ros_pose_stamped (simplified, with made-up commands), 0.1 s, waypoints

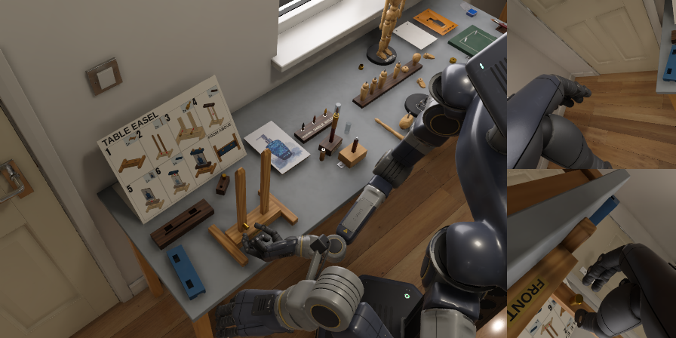R 511 0 77, 84 -54 1, 53 82 -20, 30, tips 15 24 125, 23 69 125, 6 69 125, -10 41 65, -21 39 59. L 421 365 427, 0 0 -100, -100 0 0, 96, tips 15 12 123, 21 -106 124, 4 -106 125, -13 -107 122, -28 -104 102. Base. Camera 363 648 1268, 13 -59 -80, -98 -21 0
right_pose: {position: {x: 0.5106, y: -0.0001, z: 0.0774}, orientation: {x: 0.130, y: 0.692, z: -0.268, w: 0.658}}
right_gripper: {position: 0.0301}
right_thumb: {thumb_x: 0.0149, thumb_y: 0.0239, thumb_z: 0.1245}
right_index: {index_x: 0.0235, index_y: 0.0691, index_z: 0.1253}
right_middle: {middle_x: 0.0065, middle_y: 0.0691, middle_z: 0.1253}
right_ring: {ring_x: -0.0102, ring_y: 0.0410, ring_z: 0.0649}
right_little: {little_x: -0.0213, little_y: 0.0391, little_z: 0.0590}
left_pose: {position: {x: 0.4206, y: 0.3648, z: 0.4273}, orientation: {x: 0.707, y: -0.707, z: 0.000, w: 0.002}}
left_gripper: {position: 0.0960}
left_thumb: {thumb_x: 0.0151, thumb_y: 0.0121, thumb_z: 0.1231}
left_index: {index_x: 0.0211, index_y: -0.1057, index_z: 0.1242}
left_middle: {middle_x: 0.0040, middle_y: -0.1062, middle_z: 0.1253}
left_ring: {ring_x: -0.0125, ring_y: -0.1069, ring_z: 0.1215}
left_little: {little_x: -0.0281, little_y: -0.1044, little_z: 0.1022}
base: {forward: 0.0000, left: 0.0000, turn_left: 0.000}

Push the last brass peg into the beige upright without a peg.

right_pose: {position: {x: 0.5075, y: 0.0017, z: 0.0766}, orientation: {x: 0.129, y: 0.692, z: -0.266, w: 0.658}}
right_gripper: {position: 0.0306}
right_thumb: {thumb_x: 0.0151, thumb_y: 0.0240, thumb_z: 0.1245}
right_index: {index_x: 0.0233, index_y: 0.0697, index_z: 0.1249}
right_middle: {middle_x: 0.0065, middle_y: 0.0699, middle_z: 0.1253}
right_ring: {ring_x: -0.0102, ring_y: 0.0410, ring_z: 0.0652}
right_little: {little_x: -0.0208, little_y: 0.0392, little_z: 0.0594}
left_pose: {position: {x: 0.4204, y: 0.3653, z: 0.4273}, orientation: {x: 0.707, y: -0.707, z: 0.000, w: 0.001}}
base: {forward: 0.0000, left: -0.0004, turn_left: 0.000}
